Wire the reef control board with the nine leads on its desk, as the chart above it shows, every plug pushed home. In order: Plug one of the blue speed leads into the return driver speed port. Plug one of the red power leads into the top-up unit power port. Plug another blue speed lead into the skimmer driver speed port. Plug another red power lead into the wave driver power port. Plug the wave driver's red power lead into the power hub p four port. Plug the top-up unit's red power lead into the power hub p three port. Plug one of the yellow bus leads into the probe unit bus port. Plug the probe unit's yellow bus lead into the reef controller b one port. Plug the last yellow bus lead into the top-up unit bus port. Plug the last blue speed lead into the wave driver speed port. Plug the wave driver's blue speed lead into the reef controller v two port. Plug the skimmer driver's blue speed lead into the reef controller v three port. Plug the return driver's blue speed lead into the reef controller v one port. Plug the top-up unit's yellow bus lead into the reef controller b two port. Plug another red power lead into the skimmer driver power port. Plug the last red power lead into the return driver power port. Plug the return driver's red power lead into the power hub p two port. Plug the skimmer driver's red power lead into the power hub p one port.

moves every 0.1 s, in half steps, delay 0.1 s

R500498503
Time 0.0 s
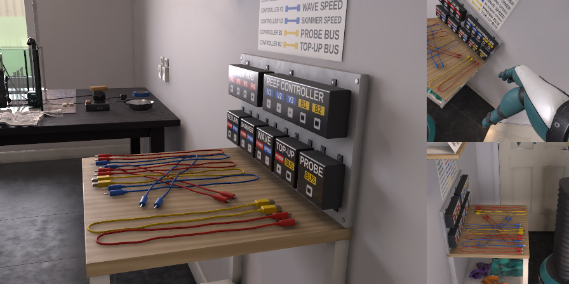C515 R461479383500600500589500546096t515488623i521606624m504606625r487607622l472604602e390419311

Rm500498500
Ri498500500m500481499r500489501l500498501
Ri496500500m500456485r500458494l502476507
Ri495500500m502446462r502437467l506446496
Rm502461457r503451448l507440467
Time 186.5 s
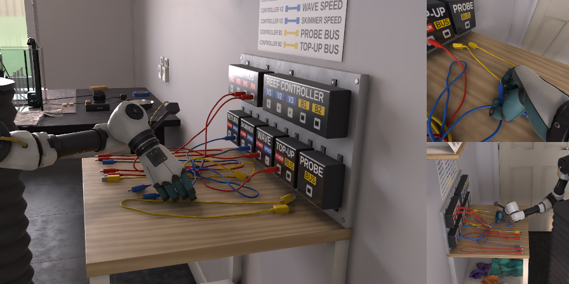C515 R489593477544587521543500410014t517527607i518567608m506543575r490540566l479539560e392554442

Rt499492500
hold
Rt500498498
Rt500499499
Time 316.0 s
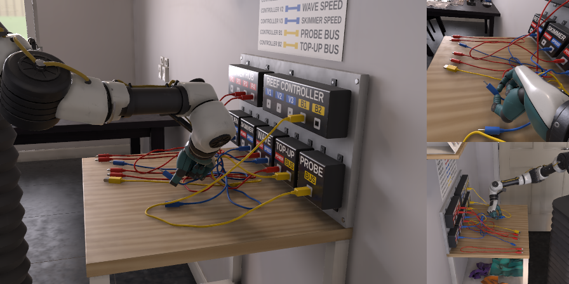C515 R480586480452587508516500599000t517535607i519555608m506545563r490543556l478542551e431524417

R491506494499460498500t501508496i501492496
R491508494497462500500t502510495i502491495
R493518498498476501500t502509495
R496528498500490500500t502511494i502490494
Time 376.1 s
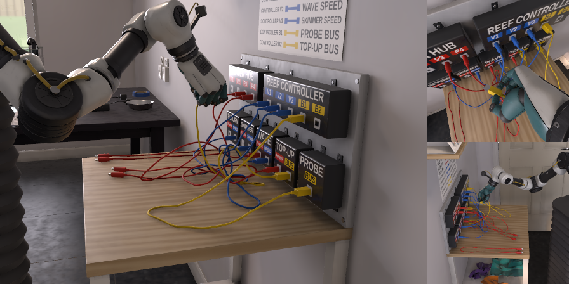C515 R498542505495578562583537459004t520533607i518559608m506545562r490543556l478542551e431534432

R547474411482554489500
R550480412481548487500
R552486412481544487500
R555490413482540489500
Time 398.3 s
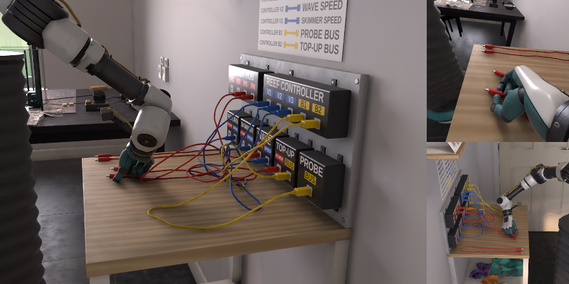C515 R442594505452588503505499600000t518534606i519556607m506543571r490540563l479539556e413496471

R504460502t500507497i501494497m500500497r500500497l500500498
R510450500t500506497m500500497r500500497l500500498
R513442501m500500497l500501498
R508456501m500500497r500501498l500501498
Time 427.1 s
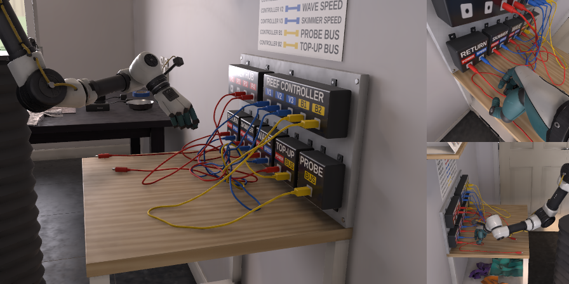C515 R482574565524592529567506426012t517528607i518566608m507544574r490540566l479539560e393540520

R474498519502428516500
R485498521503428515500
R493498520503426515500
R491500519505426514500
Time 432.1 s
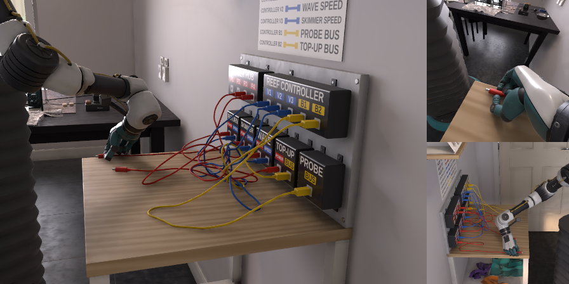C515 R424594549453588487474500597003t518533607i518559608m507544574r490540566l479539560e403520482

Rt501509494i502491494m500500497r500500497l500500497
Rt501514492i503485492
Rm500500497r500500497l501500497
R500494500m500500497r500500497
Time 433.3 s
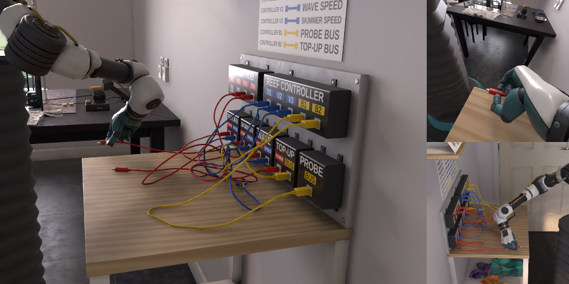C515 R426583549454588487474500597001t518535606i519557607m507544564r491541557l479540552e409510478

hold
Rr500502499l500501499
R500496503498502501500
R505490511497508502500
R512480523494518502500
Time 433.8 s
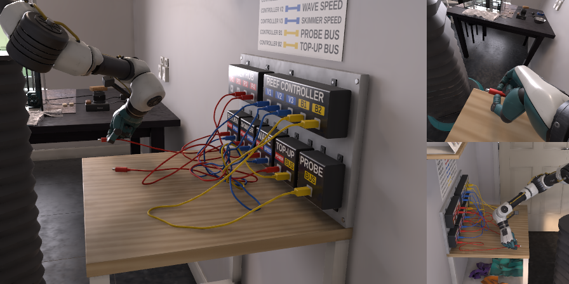C515 R426582549453587487474500597001t518535605i519557607m507545563r490543556l478542551e410509478

R521470539491528501500
R528460552488538504500
R532454564488548507500
R532452571489556508500
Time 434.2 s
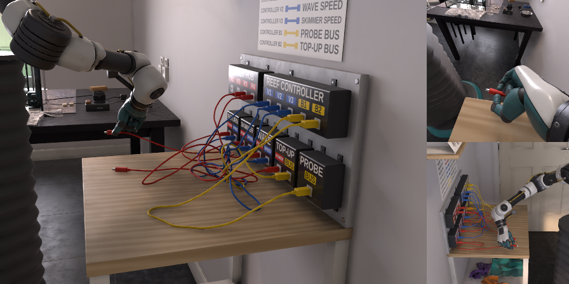C515 R430577556449586491492506600001t518535605i519557607m507545563r490543556l478542551e412507478

R533454575491564511500t500506497
R535456576492570513500t501508497i502492496
R541462569494574512500t501510496i502491495
R547468557494576509500t501511495i502490494
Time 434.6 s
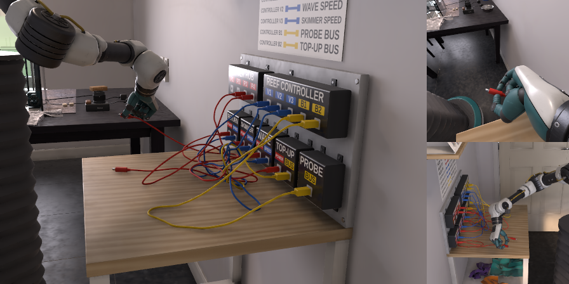C515 R437568571443581509534514593001t518535606i519557607m507545563r490543556l478542551e413507480

R556468543498576507500t502513493i502488493
R564464533499576506500t502514492i502487492
R568460522501576504500
R568454512500576503500t502515492i503486492
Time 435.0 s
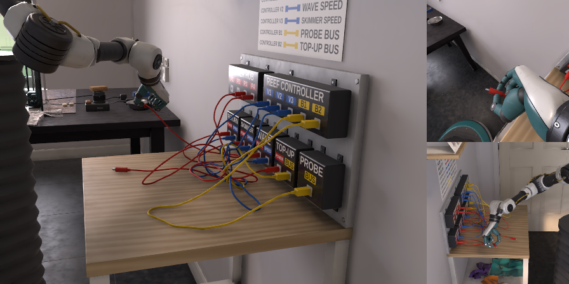C515 R449561581449579536574519564001t518535606i519557607m507545563r490543556l478542551e411510480

R564454500498576501500
R556454492499576498500
R546460481496576495500
R538462470495578494500
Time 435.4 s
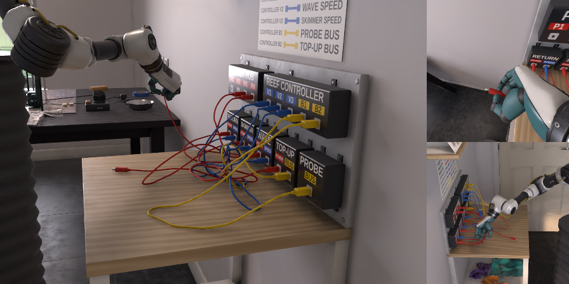C515 R461553583469578555595520525000t518535606i519557607m507545563r490543556l478542551e410512480

R532468459492578493500
R531474448491576491500
R534480441489576491500
R540484436487576492500
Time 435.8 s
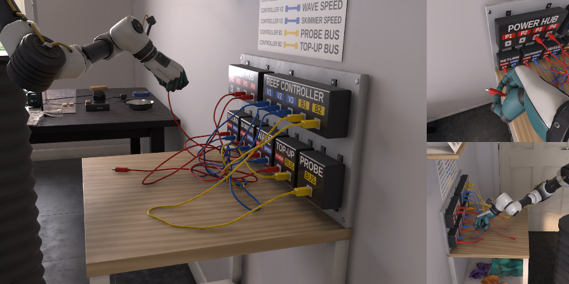C515 R472545575508580559593515467000t518535606i518557608m507545563r490543556l478542551e405521486

R548488437485574496500
R556488442484568499500
R562488450484562502500
R566484454487556502500
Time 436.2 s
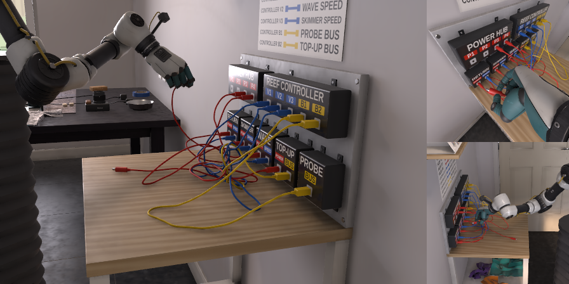C515 R482542562537584541566508425000t518535606i518557608m507545563r490543556l478542551e403531501

R563480461487548502500
R561480465490542503500
R563500474491534504500
R570524484492528503500t501513493i503487492
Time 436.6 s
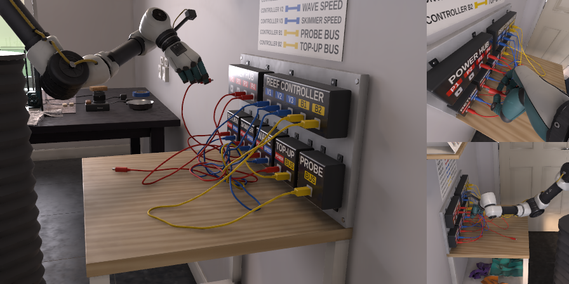C515 R496539553546587520536503407000t518535606i518557608m507545563r490543556l478542551e410529516

R559538496496516501500t501511495i502489494
R539538506497506500500t501513494i503487493
R516524505t501514492i503486491
Rt501515492
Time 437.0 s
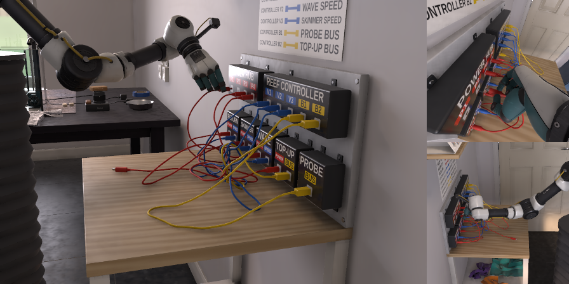C515 R508546551546588512524500403000t518535606i518557608m507545563r490543556l478542551e415527528

Rt501511494i502489493
Rt500507497i501493496m500500499
R497498500
R500500500
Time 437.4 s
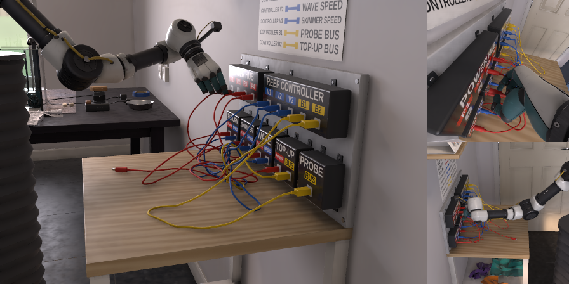C515 R509547551547588511524500403001t518535606i518557608m507545563r490543556l478542551e415527529

R507502502t501507497
R512502503502500499500
R512498503
R507496502
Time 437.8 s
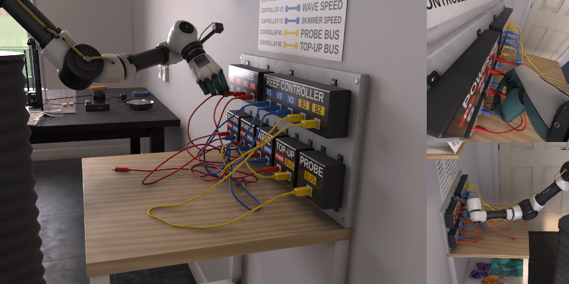C515 R511548551547588512524500403001t518535606i518557608m507545562r490543556l478542551e415526530

R502492503
hold
R498492501
R500492503
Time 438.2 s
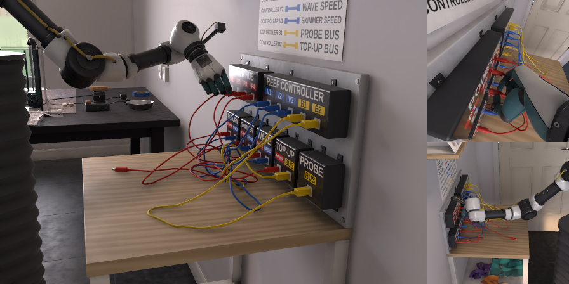C515 R512548552547587512524500403001t518535606i518557608m507545562r490543556l478542551e416525531

R500492503
R500492503t501508496i502492496m500500501
R500492503t501509495i502491495
R501492504t501511495i502489494
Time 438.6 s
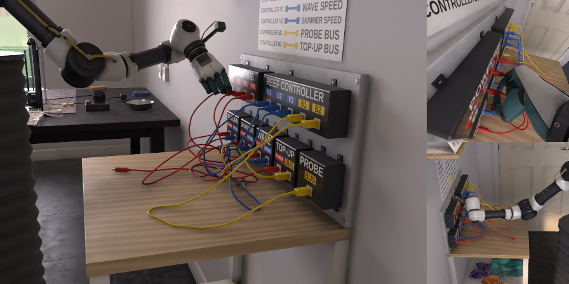C515 R512547552547587512524500403001t518535606i519557608m507545562r490543556l478542551e416525531

Rt502512494i502488493
R502494503t502514493i503486492
R504494502t502515492i503485491
hold
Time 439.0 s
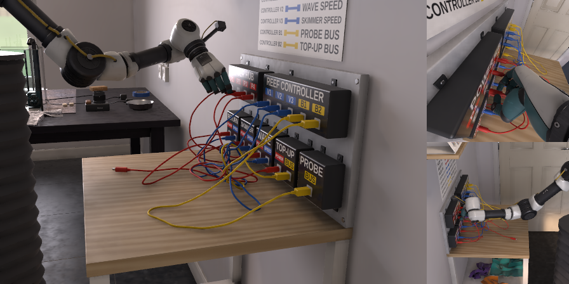C515 R512547552547588512524500403001t518535606i518557608m507545563r490543556l478542551e416525532

R505492504
Ri503485490
R505494504
hold
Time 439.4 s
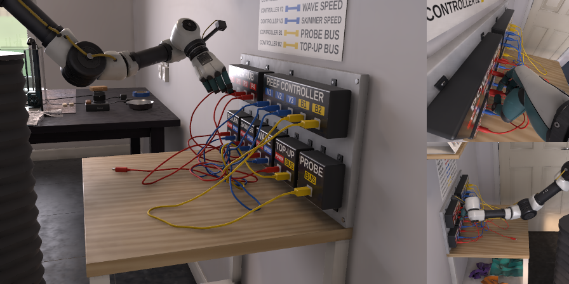C515 R512546552547588512524500403000t517536606i519557608m507545563r490543556l478542551e416525532

hold
R508494507500506500500
R510492510500510500500t505521487i505479485
R514492512499508498500t506524484i506477482
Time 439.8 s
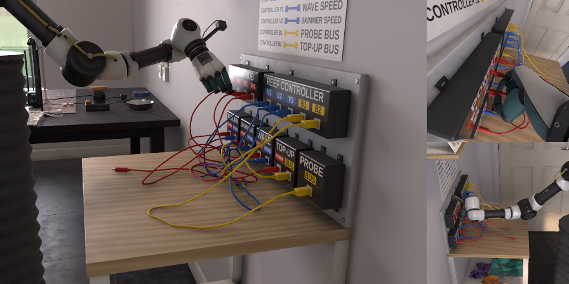C515 R513546552547588511523500403000t516536606i518557608m507545563r490543556l478542551e417524533

R518494511t506525483i506476482
R521496512
R523498511502500499500
R521500512
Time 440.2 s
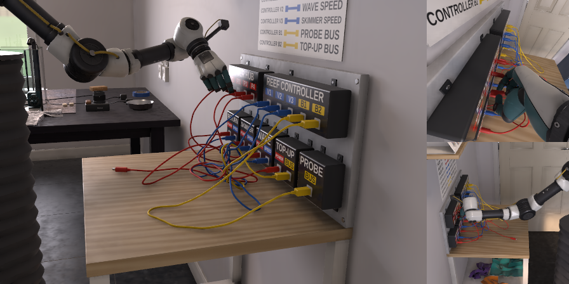C515 R514545553547588508519499402000t514537605i518558609m507545563r490543556l478542551e418523536

R517500510
R510502507
R505504504
R504502505
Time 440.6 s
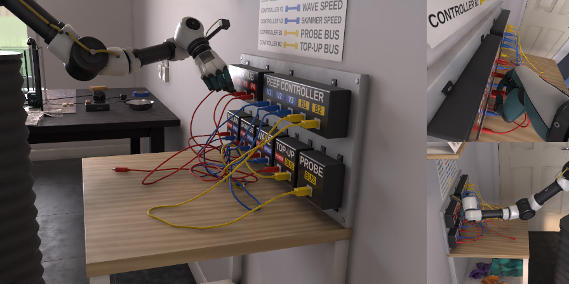C515 R514545553548588509518500402000t513537605i518558609m507545563r490543556l478542551e418522537

R504502505
hold
hold
hold
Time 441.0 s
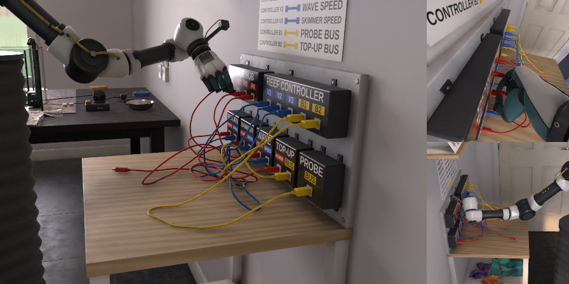C515 R514546553548587509518500402000t514537605i518558609m507545563r490543556l478542551e418523536

R505498506500504500500
R507496510500510500500
R513496511
R518496511
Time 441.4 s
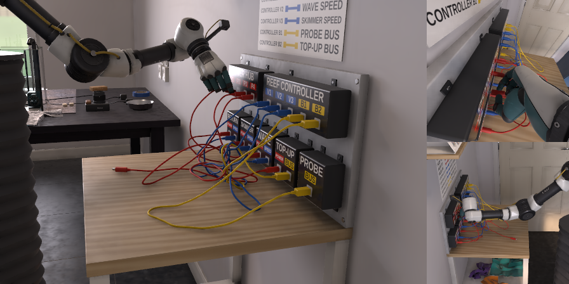C515 R514546553548587507515500401000t514537605i518558609m507545563r490543556l478542551e418523537

R525498511
R529498513
hold
R523500511t508524484i506474480
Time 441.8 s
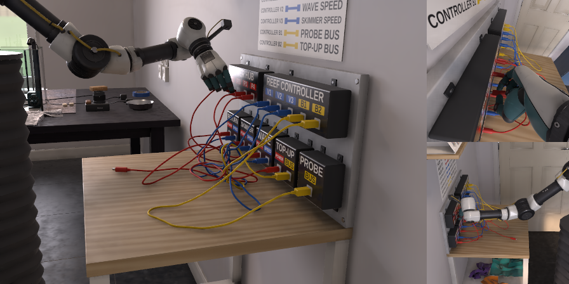C515 R514545553548588506513500401000t513537605i518558609m507545563r490543556l478542551e419521540

R513502508
R505502504
R502502503
hold
